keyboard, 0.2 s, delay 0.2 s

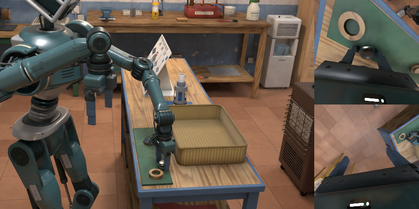R -142 482 1002, 0 100 0, 27 0 96, 110. L 56 872 1345, 0 100 0, -46 0 89, 58. Base. Camera 899, 2 41 91, 100 -4 0

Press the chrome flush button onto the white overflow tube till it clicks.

L> x40
